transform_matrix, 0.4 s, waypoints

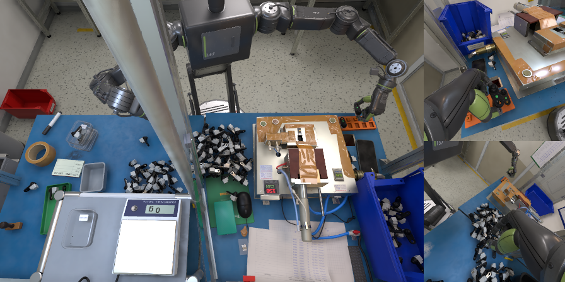R 396 -278 236, -2 0 -100, 9 100 0, 6, tips 15 32 125, 15 62 126, 7 43 74, -10 40 66, -21 39 59. L 477 516 90, -14 -38 -91, -98 20 7, 11, tips 17 -29 106, 18 -65 108, 6 -44 67, -10 -42 60, -22 -41 54. Base. Camera 863 -198 1014, -41 7 -91, 23 97 -3
right matrix: -0.996 0.090 -0.016 0.396 0.090 0.996 -0.002 -0.278 0.016 -0.003 -1.000 0.236; gripper: 0.006; thumb: 0.015 0.032 0.125; index: 0.015 0.062 0.126; middle: 0.007 0.043 0.074; ring: -0.010 0.040 0.066; little: -0.021 0.039 0.059
left matrix: -0.151 -0.978 -0.144 0.477 -0.903 0.196 -0.382 0.516 0.401 0.073 -0.913 0.090; gripper: 0.011; thumb: 0.017 -0.029 0.106; index: 0.018 -0.065 0.108; middle: 0.006 -0.044 0.067; ring: -0.010 -0.042 0.060; little: -0.022 -0.041 0.054
base: 0.000 0.000 0.000

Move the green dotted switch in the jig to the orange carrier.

right matrix: -0.996 0.090 -0.016 0.396 0.090 0.996 0.000 -0.279 0.016 -0.002 -1.000 0.236; index: 0.015 0.062 0.125
left matrix: -0.203 -0.969 -0.142 0.504 -0.880 0.245 -0.407 0.450 0.429 0.043 -0.902 0.129; gripper: 0.008; thumb: 0.017 -0.030 0.105; index: 0.018 -0.062 0.107; middle: 0.006 -0.044 0.068; little: -0.022 -0.041 0.053
